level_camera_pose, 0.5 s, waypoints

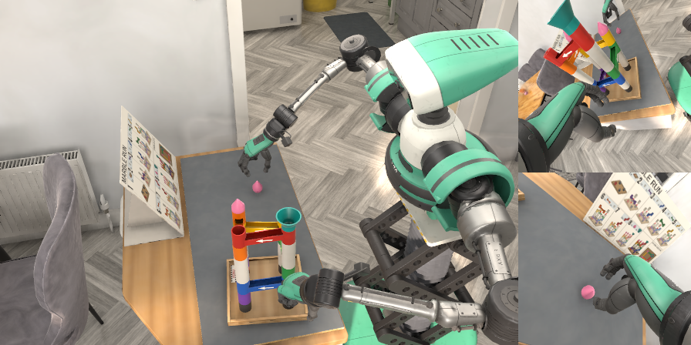R -51 1120 1339, -1 100 0, -98 -1 -19, 46, tips 15 16 125, 24 77 125, 7 77 125, -10 40 66, -22 39 60. L 63 1008 707, -1 100 0, 51 0 -86, 46, tips 15 -16 124, 24 -77 125, 7 -77 125, -10 -40 66, -22 -39 60. Base. Camera 1942, -2 64 76, 100 4 0
R487780585499600500402499481046t500500500i500500500m500500500r500500500l500500500 L516752427499600500551500414046t500500500i500500500m500500500r500500500l500500500 B500500500

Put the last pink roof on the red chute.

R487794585501600500402501481047i500501500r500500501 L516752427500600499551500414047i500501500
